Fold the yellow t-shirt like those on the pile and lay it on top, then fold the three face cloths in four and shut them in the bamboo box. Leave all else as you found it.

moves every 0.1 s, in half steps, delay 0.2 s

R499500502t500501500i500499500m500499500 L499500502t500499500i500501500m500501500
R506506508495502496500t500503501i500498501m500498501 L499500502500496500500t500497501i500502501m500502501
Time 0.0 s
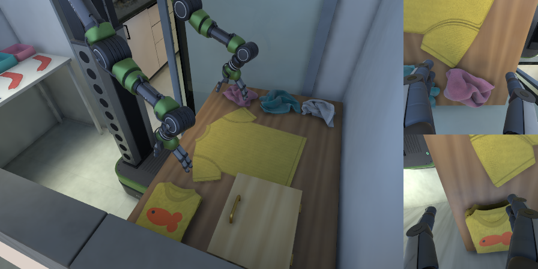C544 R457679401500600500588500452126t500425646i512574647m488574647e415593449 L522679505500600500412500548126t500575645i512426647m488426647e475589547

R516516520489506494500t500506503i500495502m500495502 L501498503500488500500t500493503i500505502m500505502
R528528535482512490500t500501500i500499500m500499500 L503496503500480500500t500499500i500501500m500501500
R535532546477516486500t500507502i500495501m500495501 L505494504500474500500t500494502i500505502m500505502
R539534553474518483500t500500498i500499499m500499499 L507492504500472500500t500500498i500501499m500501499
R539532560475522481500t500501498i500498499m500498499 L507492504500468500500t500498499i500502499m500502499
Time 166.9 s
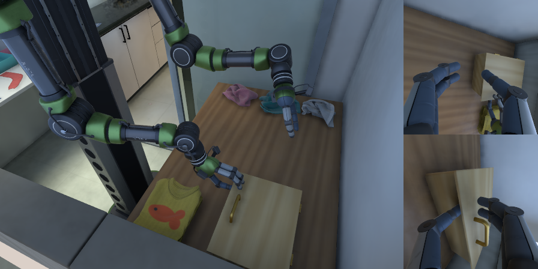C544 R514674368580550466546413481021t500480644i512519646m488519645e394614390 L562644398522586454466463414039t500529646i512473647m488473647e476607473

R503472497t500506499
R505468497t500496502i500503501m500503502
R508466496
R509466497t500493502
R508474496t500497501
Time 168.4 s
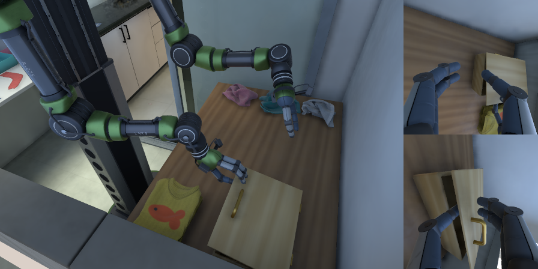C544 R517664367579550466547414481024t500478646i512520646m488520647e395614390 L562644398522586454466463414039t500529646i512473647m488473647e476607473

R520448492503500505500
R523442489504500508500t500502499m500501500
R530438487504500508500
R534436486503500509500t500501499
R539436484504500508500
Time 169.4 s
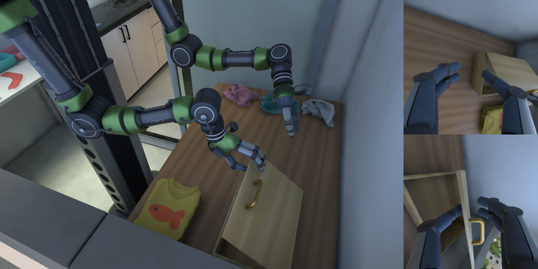C544 R529643361574560469555420477025t500479645i512521647m488521647e413611387 L562644398522586454466463414039t500529646i512473647m488473647e476607473

R559456476505500510500
R561460474503500509500t500499500i500501500m500501500
R562464472503500509500
R562468472503500509500i500501500m500502500
R560474474506500508500i500501500m500501500
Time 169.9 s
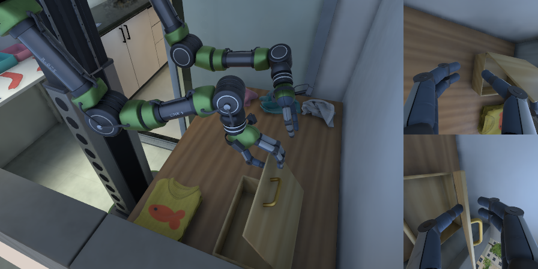C544 R540635357570565470560424475027t500477646i512521646m488521647e429605384 L562644398522586454466463414039t500529646i512473647m488473647e476607473

R560480474504500508500t500499500i500501500m500501500
R557486475504500508500i500501500m500501500
R557488475504500508500i500501500
R554492478504500508500t500499499i500501500
R549494479504500508500i500501500m500501500
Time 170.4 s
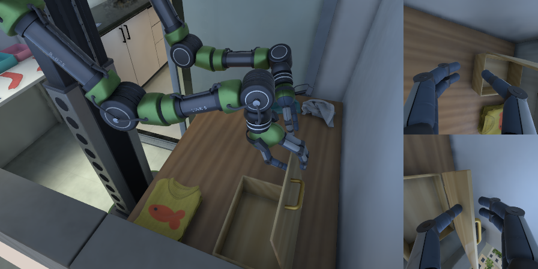C544 R552631352566570472564428473030t500476646i512523647m488523647e443596380 L562644398522586454466463414039t500529646i512473647m488473647e476607473

R544498481
R540500482503500505500
R535502484503500505500
R532502486t500500501i500501500m500501500
R529504489501500504500
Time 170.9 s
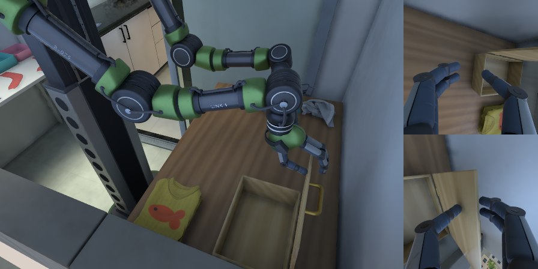C544 R561631348563573474567432472032t500475645i512523647m488524647e454587376 L562644398522586454466463414039t500529646i512473647m488473647e476607473

R527504490501500504500
R522504491
R518502491501500503500
hold
R503502497
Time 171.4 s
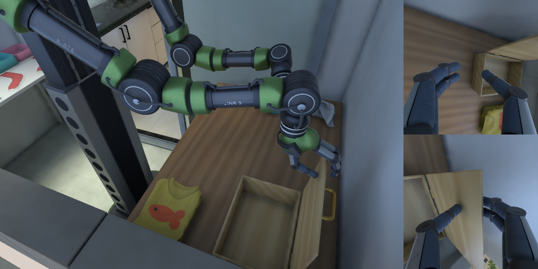C544 R567631346561575474569434471032t500475646i512524647m488524647e460580374 L562644398522586454466463414039t500529646i512473647m488473647e476607473

hold
hold
hold
R501502498t500497500i500502500m500502500
R503504499t500496500i500504500m500503500
R505506497t500496500i500504500m500504500
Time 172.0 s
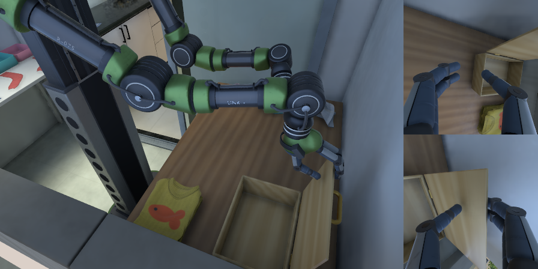C544 R567632345560575474570434471033t500474646i512525647m488525647e461578374 L562644398522586454466463414039t500529646i512473647m488473647e476607473

R505506497i500503500
Rt500496500i500504500m500504500
R503504499
R503502499t500496500i500504500m500505500
R503502499
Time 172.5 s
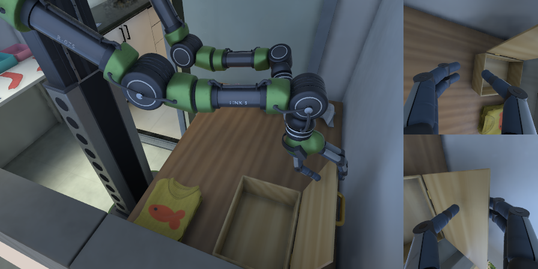C544 R569632345560575474570434471045t500468646i512530647m488530647e463576374 L562644398522586454466463414039t500529646i512473647m488473647e476607473

Rt500496500i500505500m500505500
hold
hold
Ri500501500
hold
Rt500497500i500502500m500502500
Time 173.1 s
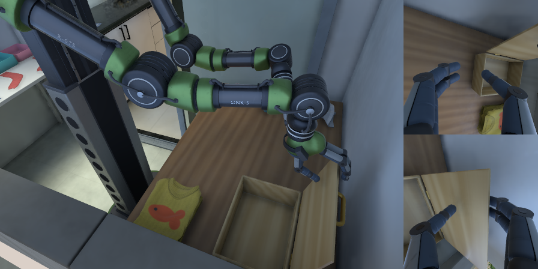C544 R569633344560575474570434471056t500463646i512536647m488536647e463575373 L562644398522586454466463414039t500529646i512473647m488473647e476607473

R498500499
Ri500502500
hold
Rt500499500i500502500m500502500
R497496501499500497500
R497490501t500499500
R495482503497500495500t500499500
R495472503497500495500t500498500i500501500m500501500
R493464502498500493500
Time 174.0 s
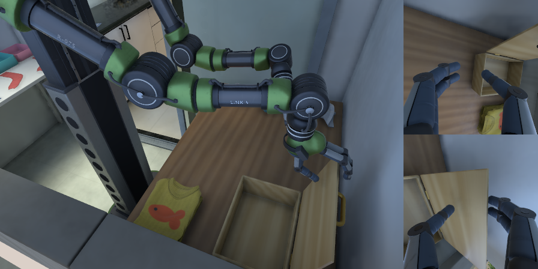C544 R569631344561575474569433471061t500460646i512539647m488539647e463576374 L562644398522586454466463414039t500529646i512473647m488473647e476607473

R493460502498500493500i500502500m500502500
R491458503498500493500
R492456504498500493500t500499500
R490460505497500495500
R487466506496500494500
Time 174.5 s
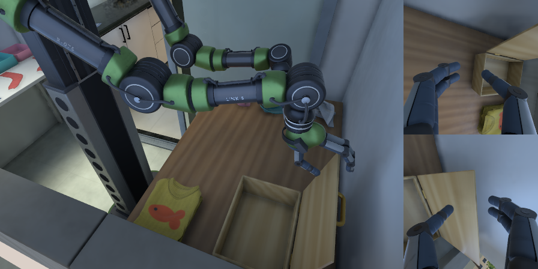C544 R568624345564572473566430472064t500459646i512540647m488540647e460580374 L562644398522586454466463414039t500529646i512473647m488473647e476607473

R483474507496502492500
R475480511496506492500
R463484515497508491500
R454484518497510491500t500501500i500499500m500499500
R442488523495510490500
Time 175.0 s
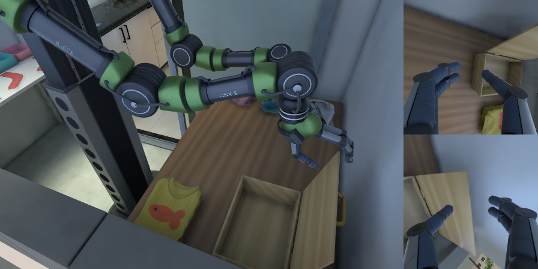C544 R565618346567568470562427472065t500458646i512540647m488540647e456585376 L562644398522586454466463414039t500529646i512473647m488473647e476607473

R435490524494510492500
R430494525494510492500t500504500i500497500m500497500
R430496525496510492500t500501500i500499500m500499500
R431500523504514493500t500504499i500497499m500497499
R434502522513518494500t500501500i500499500m500499500
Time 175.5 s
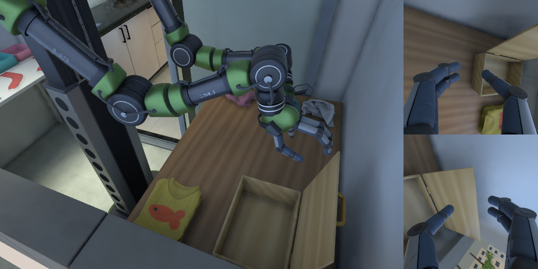C544 R554616351569563464556422471060t500461646i512539647m488538647e445595381 L562644398522586454466463414039t500529646i512473647m488473647e476607473

R432508519518522496500t500504500i500497500m500497500
R432514519520522496500t500501500i500500501m500499500
R430520519522524497500i500499500
R428526518522524497500t500501500m500499500
R427528516522524497500t500501500i500498500
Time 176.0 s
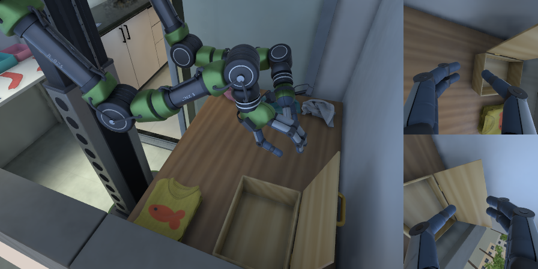C544 R541618354566565461549424456056t500464645i512537647m488536647e435602383 L562644398522586454466463414039t500529646i512473647m488473647e476607473

R427532516522524497500t500501500i500499500
R427534517522522497500t500504500i500497500m500497500
R426538519522522497500t500501500
R428538520522524497500t500503500i500497500m500497500
R428540520522524497500t500501500
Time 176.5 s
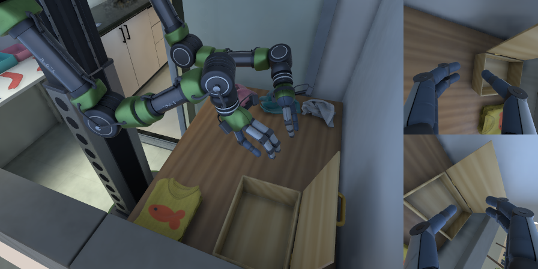C544 R527624358561569461539431439051t500466645i512534647m488534647e423608384 L562644398522586454466463414039t500529646i512473647m488473647e476607473

R430540521523524499500t500504500i500498500m500498500
R431540523523524499500t500501500i500499500m500499500
R435538524525528500500t500504499i500497499m500497499
R437538525529534501500t500501500i500499500m500499500
R437538525531538502500t500504500i500497500m500497500
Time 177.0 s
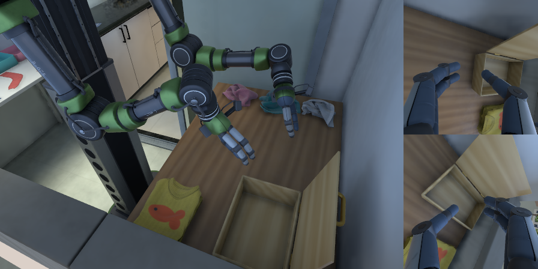C544 R514631362556574463527441423045t500469645i512532647m488532647e410612386 L562644398522586454466463414039t500529646i512473647m488473647e476607473

R439538526533540503500t500500501
R439542526532540505500t500503500
R439542526532540505500t500499500i500500501m500500501
R439544526532540505500i500499500m500499500
R439546526532540505500t500501500
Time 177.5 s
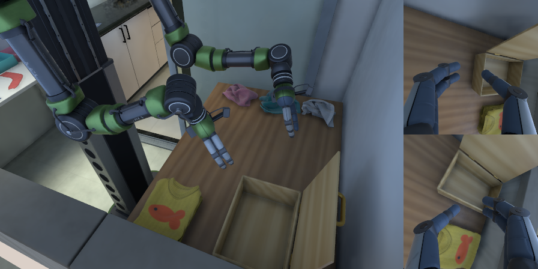C544 R503639366545583466506460409040t500472645i512529647m488529647e399614388 L562644398522586454466463414039t500529646i512473647m488473647e476607473

R440548526532540505500t500501500i500498500m500498500
R440550526532540505500i500499500m500499500
R440550528533540503500t500503499i500497499m500497499
R440552528533540503500t500502500i500497500m500497500
R442552527533540503500t500503499m500497499
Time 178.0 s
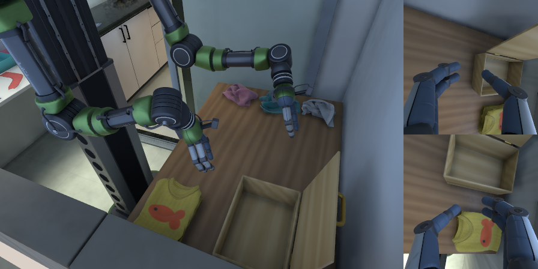C544 R491648372534590474481480404038t500473645i512528647m488527647e388614391 L562644398522586454466463414039t500529646i512473647m488473647e476607473

R445550526532538505500t500507498i500495499m500495499
R459538520524528504500t500500501i500499500m500499500
Rt500498501m500501501
hold
hold
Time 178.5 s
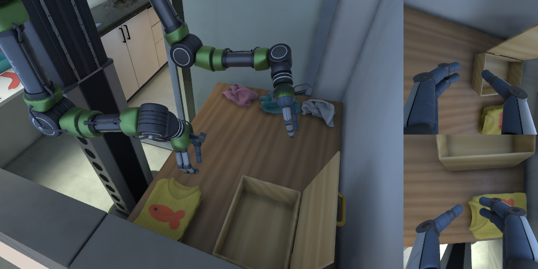C544 R482656376527595485461496408031t500476645i512524646m488524646e378613394 L562644398522586454466463414039t500529646i512473647m488473647e476607473

hold
hold
B500503500
B501511500
B503524500
B504536500
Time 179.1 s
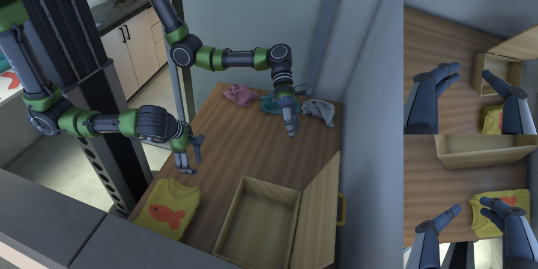C544 R482656377527595485460497408033t500474645i512524646m488525647e379613396 L562644399522586454466463414039t500529646i512473647m488473647e477607474

B505547500
B505555501
B506560501
R497502501 B506562501
B507561500
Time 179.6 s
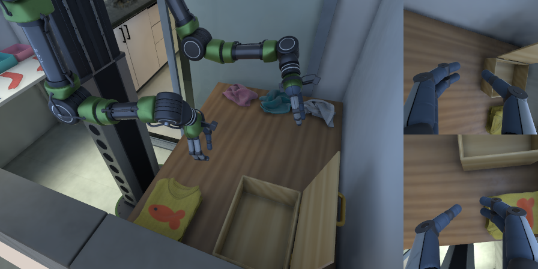C544 R495656395527595485460497408033t500474645i512524646m488525647e393613416 L575644418522586454466463414039t500529646i512473647m488473647e491607495

B506557500
B505551500
B504543501
B504533500
B502521500
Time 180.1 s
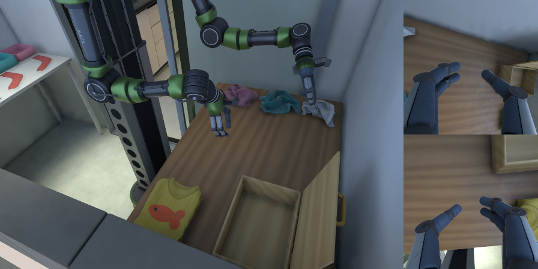C544 R512656420527595485460497408033t500474645i512524646m488525647e409613439 L592644443522586454466462414039t500529646i512473647m488473647e507607519

hold
hold
hold
hold
hold
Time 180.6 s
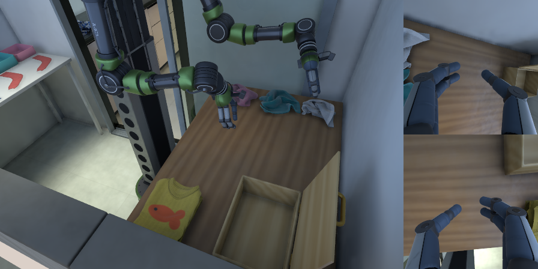C544 R516656426527595485460497408033t500474645i512524646m488525647e412613444 L596644449522586454466463414039t500529646i512473647m488473647e510607523

hold
hold
hold
hold
R504506512503502499500 L499502504502498501500
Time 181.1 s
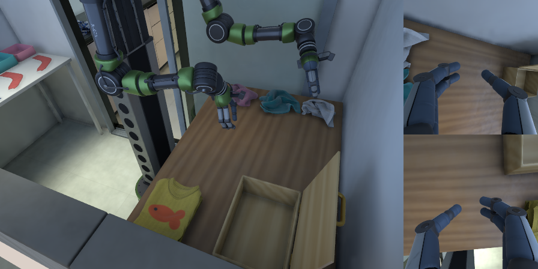C544 R516656426527595485460497408033t500474645i512524646m488525647e412613444 L596644449522586454466462414039t500529646i512473647m488473647e510607523

R514512528506506500500 L501504509
R521518543509508499500 L501506515504496501500
R525522551511510499500 L502508518506496500500
R529524558513512500500 L502510520506496500500
R531526563513514498500 L502510520508496501500
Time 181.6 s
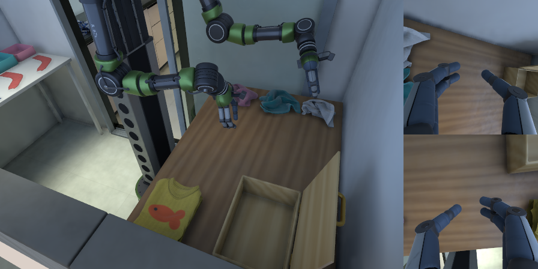C544 R518658430527596487458500409033t500474645i512524646m488525647e413614443 L596645450522587455468463413039t500529646i512473647m488473647e510607523

R535526567515514499500 L502510520508494501500
R535528571515516499500i500501500 L503510522508494501500t500499500m500501500
R538530574518516498500 L504512525508494501500
R539532579518516498500 L504512525508494503500i500501500
R541534579518516498500 L504512527508494503500
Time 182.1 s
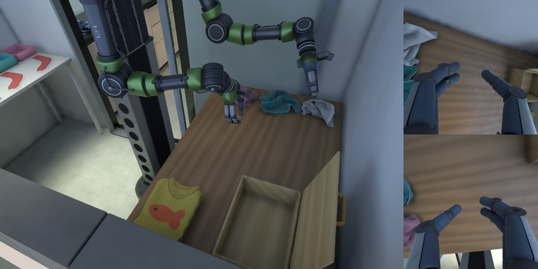C544 R525663442526596493449508414033t500474645i512525646m488525647e416614441 L597646454523589461471468410038t500528646i512473647m488473647e510607524

R542534582518516498500 L504512527509494503500
R542534582520518498500 L504512527510494501500
R541534584520518498500 L504512527510494501500
R541534584520518498500 L504512527510492501500
R541534584518518498500t500499500m500501500 L504512527510492501500
